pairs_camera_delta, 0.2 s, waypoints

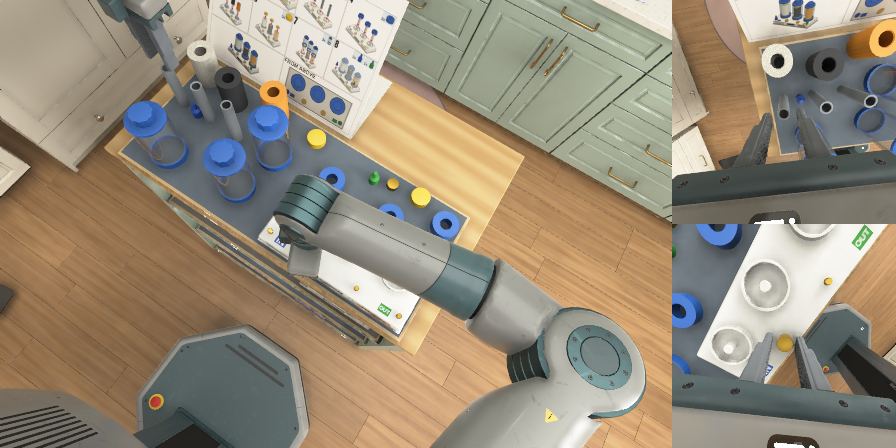R -50 60 736, -6 31 95, -14 94 -31, 36. L -337 -323 740, -5 31 95, 83 54 -13, 40. Base. Camera 785, 5 -30 -95

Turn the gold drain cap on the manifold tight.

R: position x=+0 y=+0 z=+0 rotation rx=+0.5 ry=-3.3 rz=-10.5 | L: position x=+0 y=+0 z=+0 | base forward=+0 left=+0 turn_left=+0.0
